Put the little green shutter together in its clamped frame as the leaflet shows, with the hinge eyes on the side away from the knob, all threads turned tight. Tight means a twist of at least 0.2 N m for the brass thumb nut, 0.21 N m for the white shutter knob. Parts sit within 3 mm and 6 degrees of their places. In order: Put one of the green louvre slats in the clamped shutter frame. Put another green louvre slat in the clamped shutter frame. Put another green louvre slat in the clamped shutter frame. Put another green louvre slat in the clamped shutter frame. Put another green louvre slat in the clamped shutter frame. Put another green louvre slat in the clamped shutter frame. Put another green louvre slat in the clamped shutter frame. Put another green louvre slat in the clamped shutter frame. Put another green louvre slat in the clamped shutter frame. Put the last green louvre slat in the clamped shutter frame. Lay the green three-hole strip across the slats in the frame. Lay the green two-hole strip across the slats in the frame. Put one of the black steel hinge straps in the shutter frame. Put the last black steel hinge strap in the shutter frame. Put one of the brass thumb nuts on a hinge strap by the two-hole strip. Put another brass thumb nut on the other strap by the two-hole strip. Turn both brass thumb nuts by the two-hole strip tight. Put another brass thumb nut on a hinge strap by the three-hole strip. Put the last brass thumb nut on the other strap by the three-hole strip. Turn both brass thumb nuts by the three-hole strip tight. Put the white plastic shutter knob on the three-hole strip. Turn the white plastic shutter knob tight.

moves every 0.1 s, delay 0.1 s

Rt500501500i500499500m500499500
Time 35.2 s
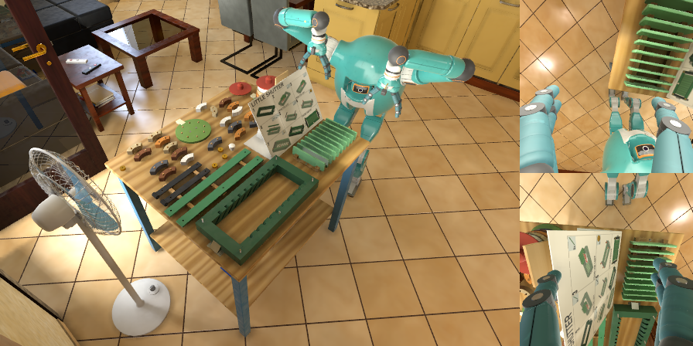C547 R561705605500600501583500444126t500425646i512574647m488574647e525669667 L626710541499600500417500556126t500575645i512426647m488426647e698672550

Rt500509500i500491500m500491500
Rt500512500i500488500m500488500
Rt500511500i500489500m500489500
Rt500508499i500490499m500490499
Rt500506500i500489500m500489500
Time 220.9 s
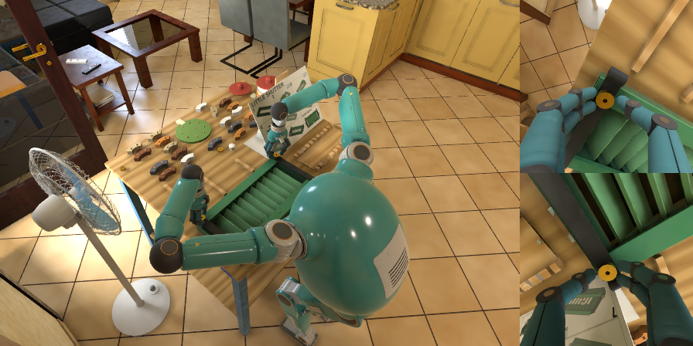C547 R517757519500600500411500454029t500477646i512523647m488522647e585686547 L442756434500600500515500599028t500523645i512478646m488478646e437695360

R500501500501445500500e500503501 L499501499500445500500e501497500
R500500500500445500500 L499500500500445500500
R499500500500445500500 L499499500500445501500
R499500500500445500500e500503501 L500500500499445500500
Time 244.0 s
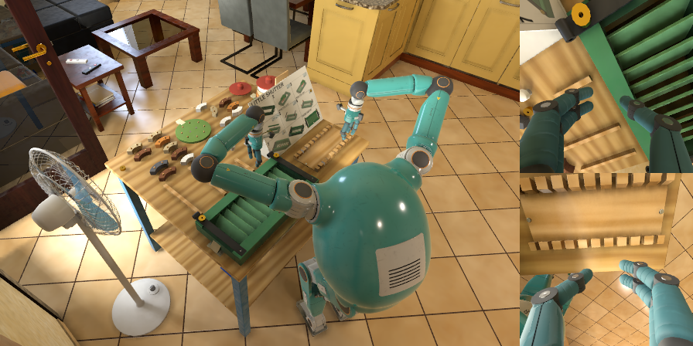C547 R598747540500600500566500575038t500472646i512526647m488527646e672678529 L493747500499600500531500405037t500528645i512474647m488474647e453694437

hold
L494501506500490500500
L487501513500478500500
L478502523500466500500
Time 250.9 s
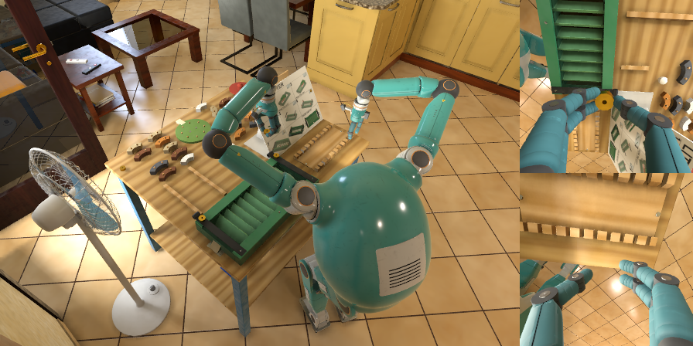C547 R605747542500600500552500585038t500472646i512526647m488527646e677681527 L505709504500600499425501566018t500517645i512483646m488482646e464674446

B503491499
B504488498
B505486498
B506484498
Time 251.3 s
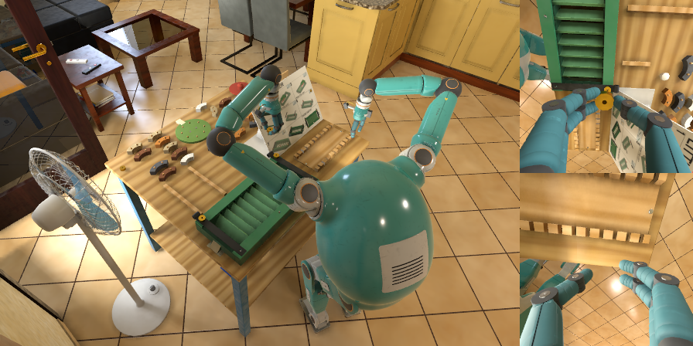C547 R609747545500600500553500585038t500472646i512526647m488527646e681681530 L508709507500600500425501567018t500517645i512483646m488482646e467674449

B507481498
Li500508497m500509497 B508479498
B508477497
B509475497
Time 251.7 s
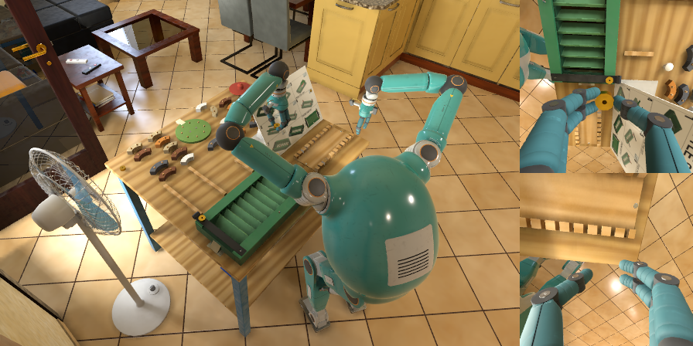C547 R616747551500600500553500585038t500472646i512526647m488527646e688681535 L516709514500600499426501567018t500517645i512483646m488482646e474674455

B510474497
B511472497
B511470496
B511468496
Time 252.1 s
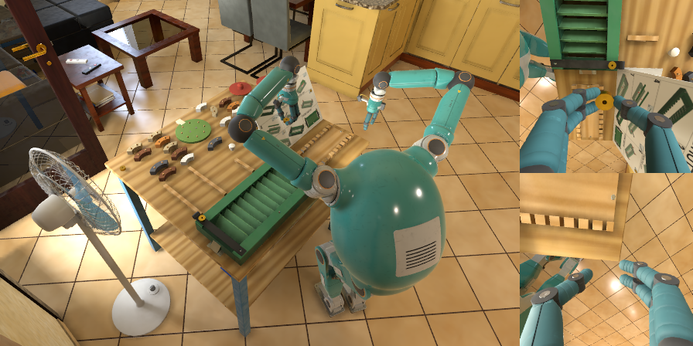C547 R627747559500600500554500584038t500472646i512526647m488527646e698681542 L526709523500600499426501568017t500517645i512483646m488482646e483674464

B512467496
B513466496
B513465496
B513463495
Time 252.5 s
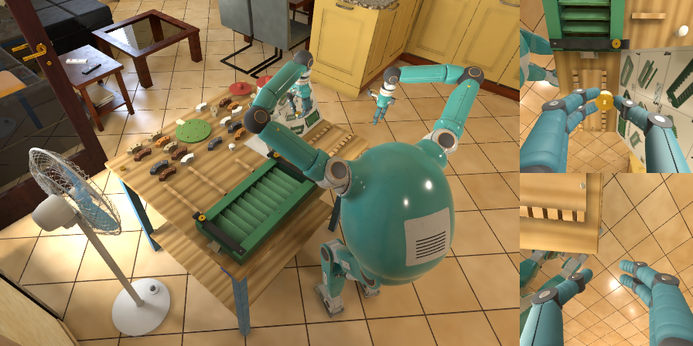C547 R641747569500600500555500583038t500472646i512526647m488527646e711681550 L539709534500600499427501569017t500517645i512483646m488482646e495674475

B513462495
B514461495
B515461496
B515461496
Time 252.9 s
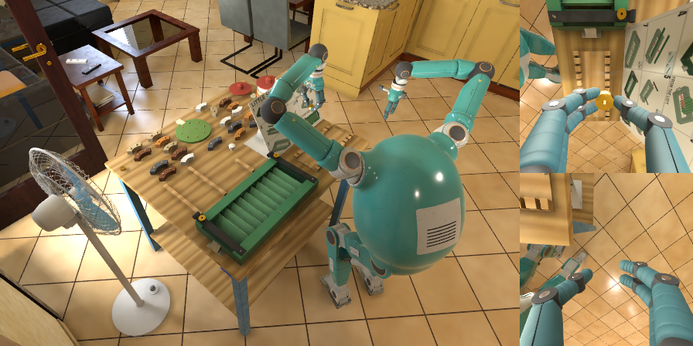C547 R657747579500600500556500583038t500472646i512526647m488527646e727681560 L555709546500600499428500570017t500517645i512483646m488482646e510674488

B514460495
B514460495
B515460495
B515460495
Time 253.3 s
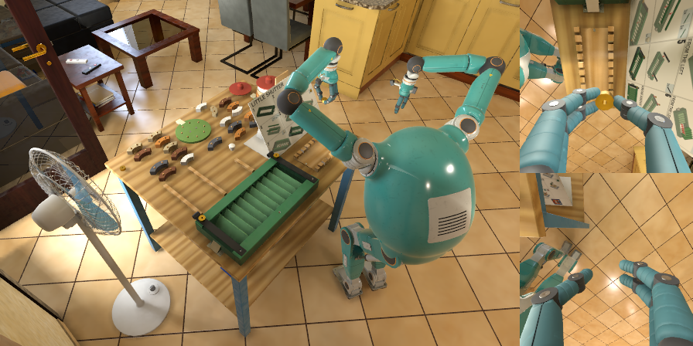C547 R673747591500600500558500582038t500472646i512526647m488527646e742681570 L570709559500600499429500571017t500517645i512483646m488482646e525674501

B515460495
B514460495
B514460495
B514461495
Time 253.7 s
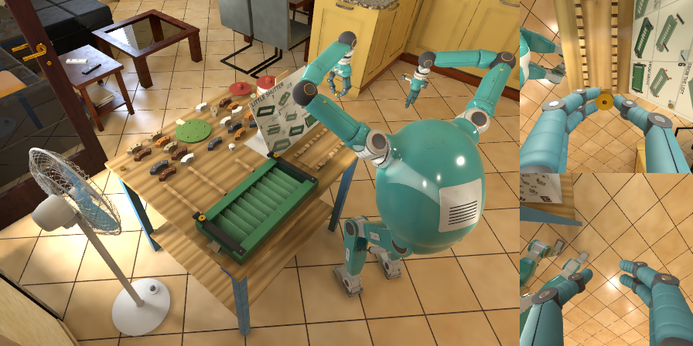C547 R689747602500600500559500581038t500472646i512526647m488527646e759681580 L586709571500600499430501572017t500517645i512483646m488482646e540674515

B514462496
B514464496
B513465496
B512465496
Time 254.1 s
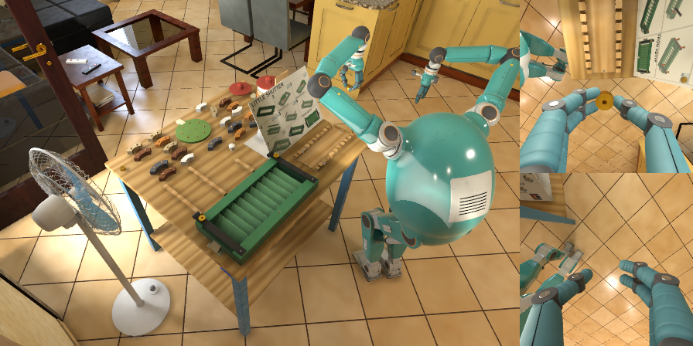C547 R705747612500600500560500580038t500472646i512526647m488527646e774681589 L602709583500600499431500573017t500517645i512483646m488482646e555674527

B512466496
B512468496
B511470496
B510472496
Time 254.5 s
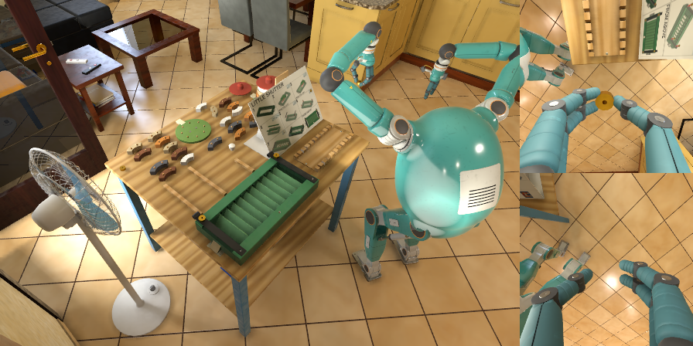C547 R719747621500600500561500579038t500472646i512526647m488527646e788681597 L615709593500600499432500574017t500517645i512483646m488482646e568674538

B510473497
B509475497
B509477497
B508479497
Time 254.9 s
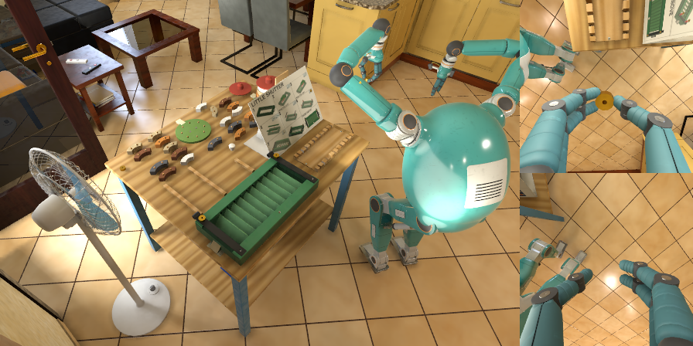C547 R730747627500600500562500579038t500472646i512526647m488527646e800681604 L626709601500600499433500574017t500517645i512483646m488482646e578674546

B507481498
B506483498
B505485498
B504488499
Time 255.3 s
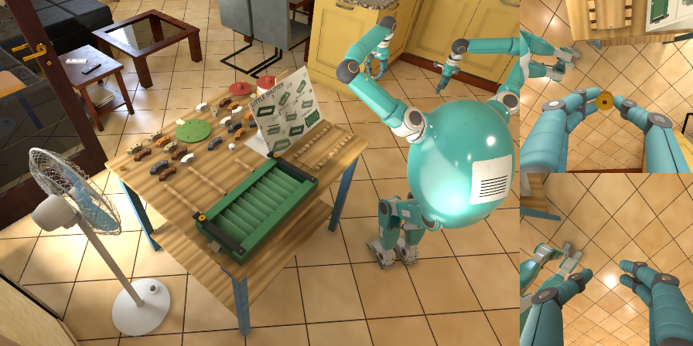C547 R738747632500600500562500578038t500472646i512526647m488527646e808681608 L634709606500600499434500575017t500517645i512483646m488482646e586674552

B504490499
B503493499
B502495499
hold
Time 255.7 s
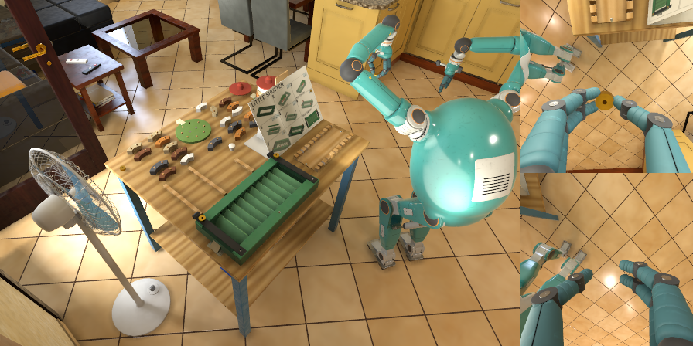C547 R742747634500600500562500578038t500472646i512526647m488527646e812681610 L638709609500600499434501575017t500517645i512483646m488482646e590674555

hold
hold
hold
hold
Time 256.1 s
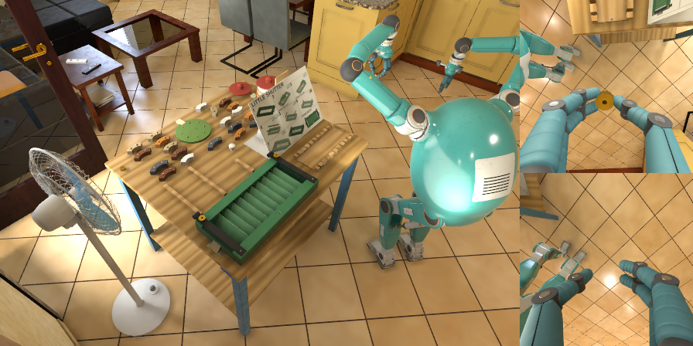C547 R742747634500600500562500578038t500472646i512526647m488527646e813681611 L638709609500600499434500575017t500517645i512483646m488482646e591674556

hold
B502499501
B505499503
B508498505
B512496507
B516495509
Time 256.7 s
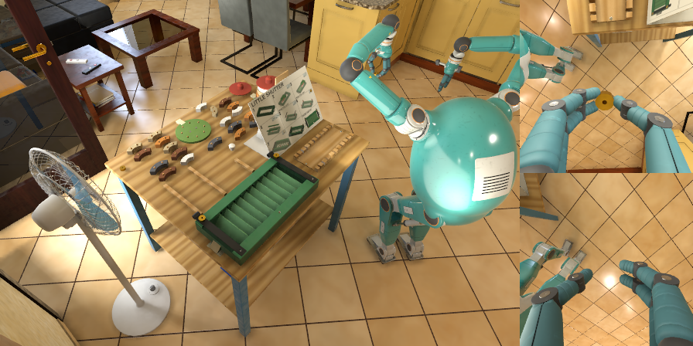C547 R741747636500600500562500579038t500472646i512526647m488527646e812681613 L637709610500600499433500574017t500517645i512483646m488482646e590674557

B519494511
B522493513
B525493515
B529492517
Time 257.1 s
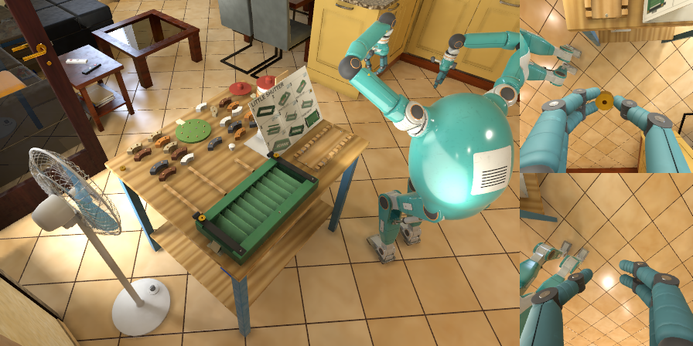C547 R738747645500600500559500581038t500472646i512526647m488527646e809681625 L635709616500600500431500572017t500517645i512483646m488482646e590674561

B532491519
B535490520
B538489522
B541488524
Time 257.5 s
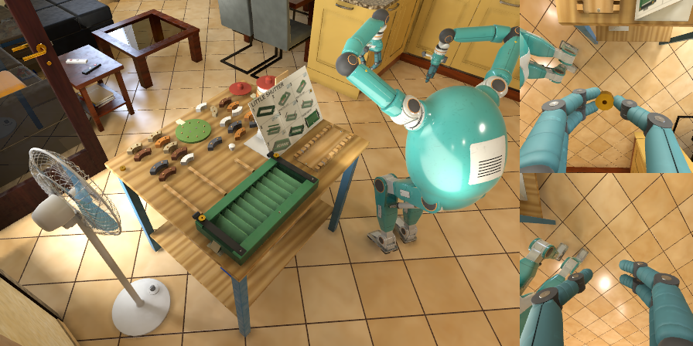C547 R731747661500600500555500584038t500472646i512526647m488527646e803681644 L630709625500600500427500568017t500517645i512483646m488482646e588674568

B544487526
B547486527
B549486529
B552486531
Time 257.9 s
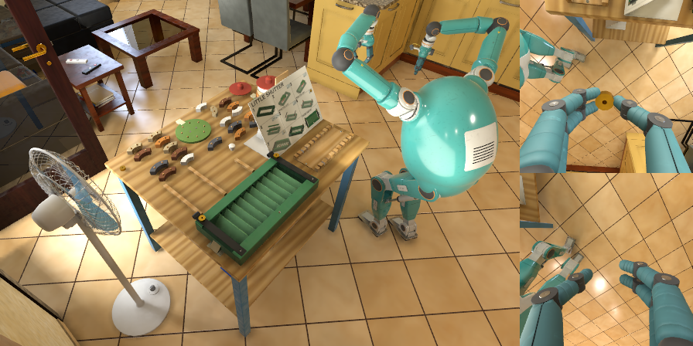C547 R720747681500600500548500588038t500472646i512526647m488527646e794681670 L622709638500600500422500562017t500517645i512483646m488482646e585674578

B554485532
B557484533
B559483534
B561483536
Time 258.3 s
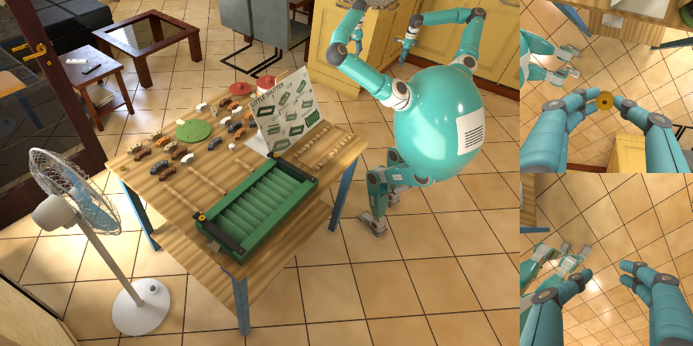C547 R705747705500600500539500592038t500472646i512526647m488527646e779681701 L611709653500600500416500554017t500517645i512483646m488482646e580674589

B563483537
B565483538
B566482538
B568481539
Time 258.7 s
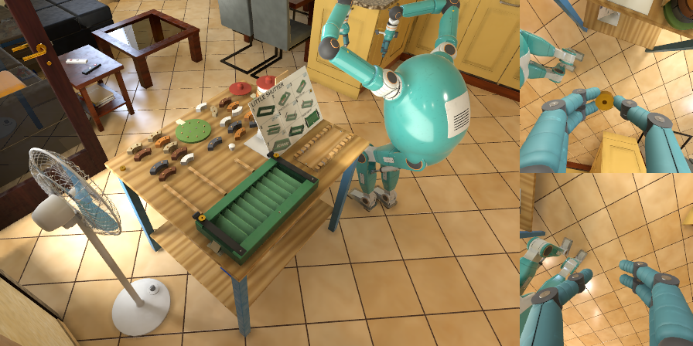C547 R684747731500600500529500596038t500472646i512526647m488527646e758681736 L597709669500600500411500545017t500517645i512483646m488482646e573674602

B569481540
B570481541
B571481542
B572481542
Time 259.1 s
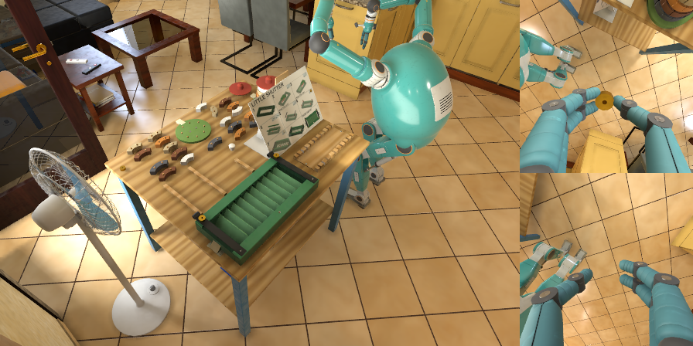C547 R658747757500600500517500599038t500472646i512526647m488527646e731681770 L579709685500600500406500534017t500517645i512483646m488482646e563674615

B573481543
B573480543
B573480543
B574480543
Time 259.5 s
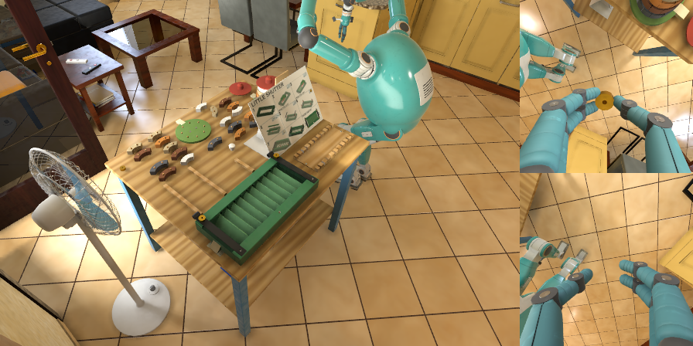C547 R627747780500600500504500600038t500472646i512526647m488527646e698681803 L558709698500600500402500521017t500517645i512483646m488482646e552674627

B574480543
B573480543
B573480542
B573481542
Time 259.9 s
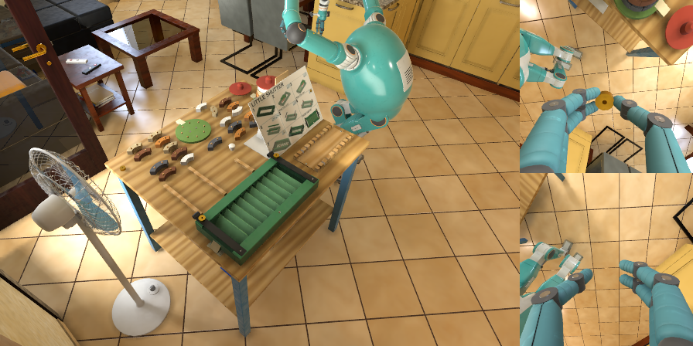C547 R593747800500600500491500600038t500472646i512526647m488527646e661681832 L536709709500600500400500508017t500517645i512483646m488482646e539674638

B572481542
B571481542
B569481541
B568481540
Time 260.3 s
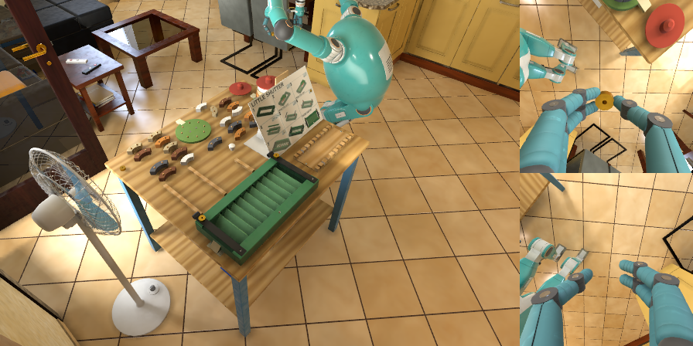C547 R558747815500600500478500598038t500472646i512526647m488527646e620681855 L513709717500600500400500495017t500517645i512483646m488482646e524674647

B567481539
B566482538
B564483537
B563483536
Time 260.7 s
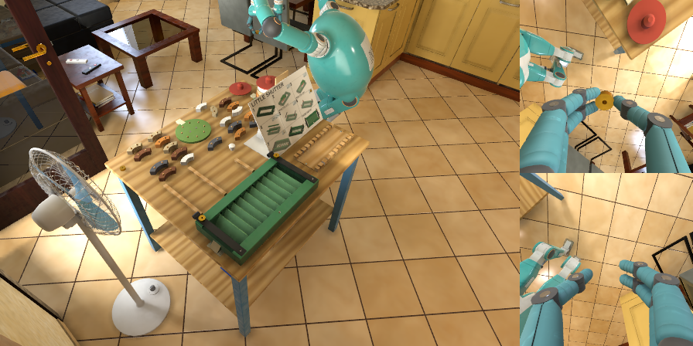C547 R524747824500600500467500594038t500472646i512526647m488527646e581681871 L490709722500600500401500483017t500517645i512483646m488482646e510674654

B561483536
B558484534
B556484533
B554485531
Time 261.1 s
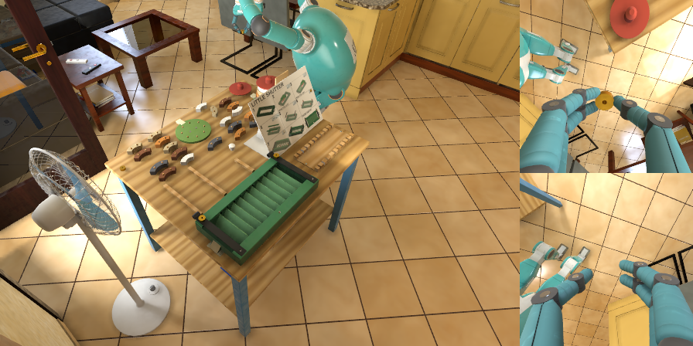C547 R491747829500600500457500590038t500472646i512526647m488527646e543681882 L469709724501600500404500473017t500517645i512483646m488482646e497674658

B551486530
B548486529
B546487527
B543487525
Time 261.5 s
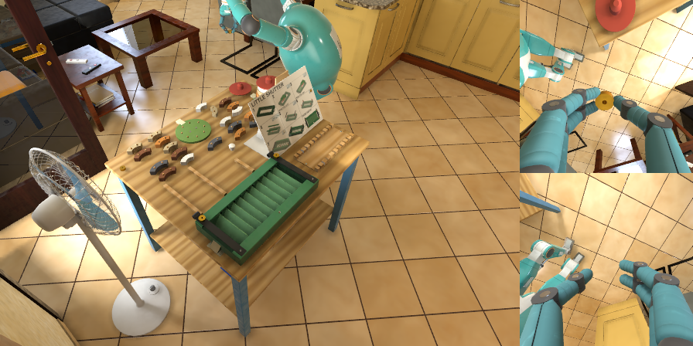C547 R464747830500600500449500586038t500472646i512526647m488527646e511681888 L452709724501600500407501464017t500517645i512483646m488482646e485674661

B540488523
B537489522
B534490520
B531491518
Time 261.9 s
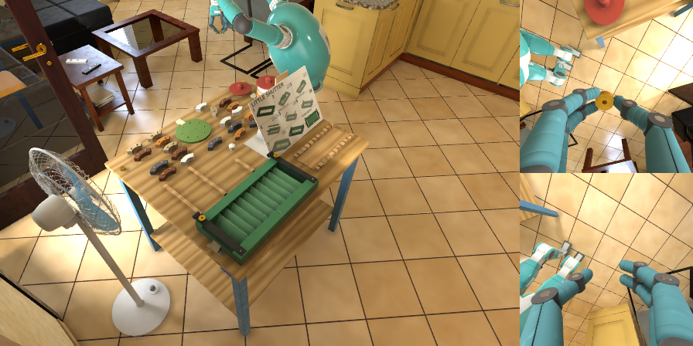C547 R442747830500600500442500582038t500472646i512526647m488527646e485681891 L438709723501600500410501457017t500517645i512483646m488482646e475674663

B528492516
B524493515
B521494513
B518495510
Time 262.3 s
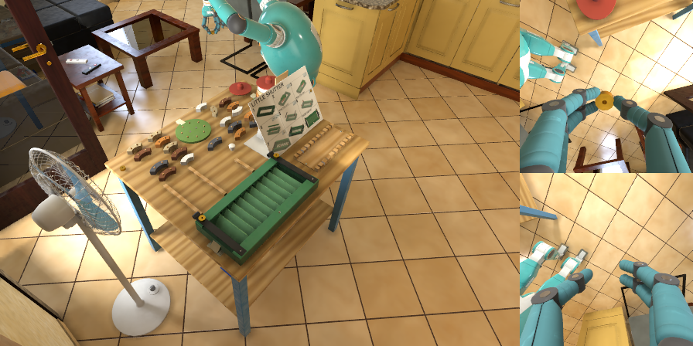C547 R427747828500600500438500579038t500472646i512526647m488527646e467681891 L428709721501600500412501453017t500517645i512483646m488482646e469674663

B514496508
B511496506
B507497505
B504499503
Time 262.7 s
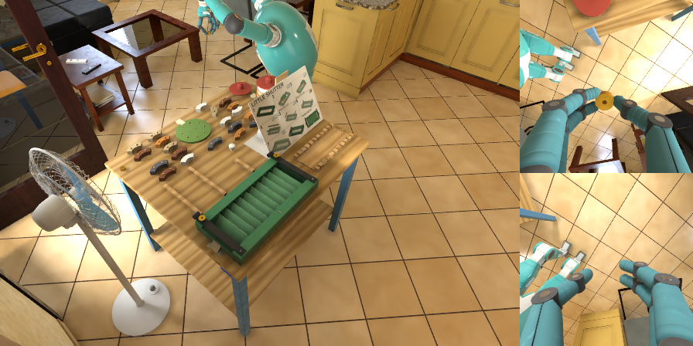C547 R419747827500600500436500577038t500472646i512526647m488527646e457681891 L423709720501600500413501450017t500517645i512483646m488482646e465674663

hold
hold
hold
hold
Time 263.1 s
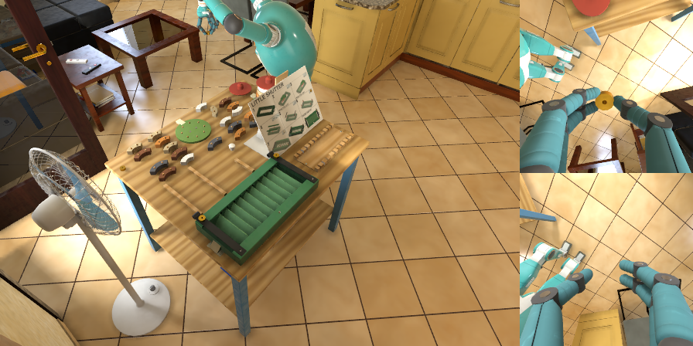C547 R418747827500600500436500577038t500472646i512526647m488527646e455681891 L422709720501600500413501450017t500517645i512483646m488482646e465674663

hold
hold
hold
B501499502
B504497505
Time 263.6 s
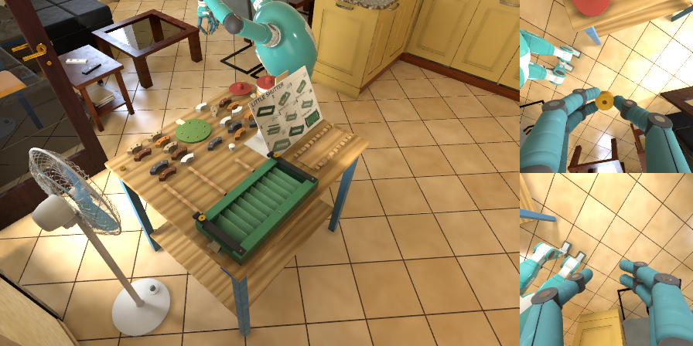C547 R418747827500600500436500577038t500472646i512526647m488527646e456681891 L422709720501600500413500450017t500517645i512483646m488482646e465674663

B507495509
B510493514
B512491518
B515489521
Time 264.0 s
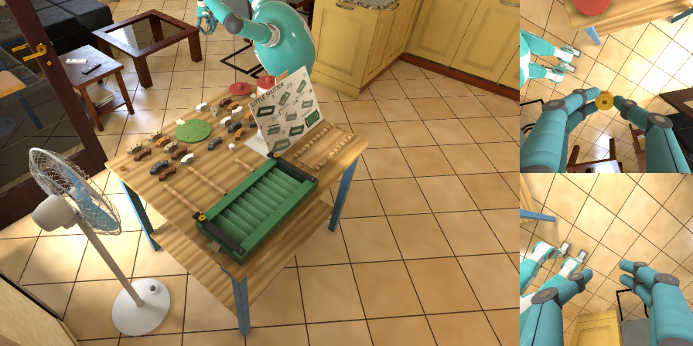C547 R414747826500600500434500575038t500472646i512526647m488527646e450681891 L421709719501600500415500448017t500517645i512483646m488482646e465674663

B518487524
B521485528
B524484533
B526482536
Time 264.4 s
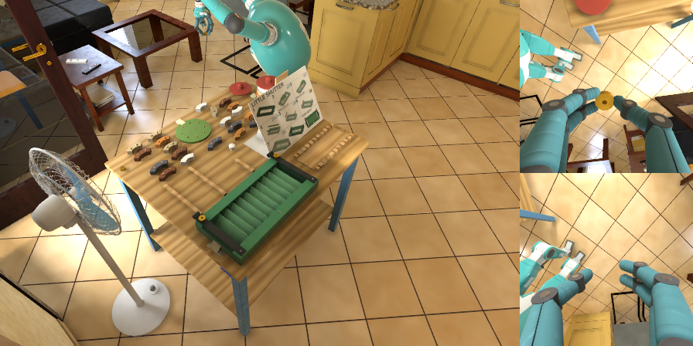C547 R403747823500600500429500570038t500472646i512526647m488527646e434681890 L418709716500600500419500442017t500517645i512483646m488482646e466674664

B528480539
B531479542
B534477546
B536476549
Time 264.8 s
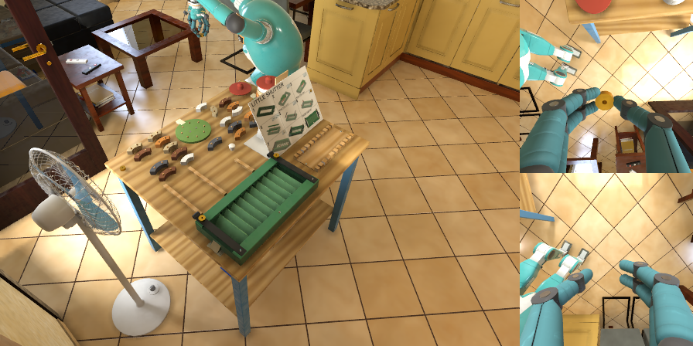C547 R386747815500600500421500561038t500472646i512526647m488527646e408681886 L413709712500600500426500433017t500517645i512483646m488482646e467674665

B538474552
B540473555
B542472557
B544471560
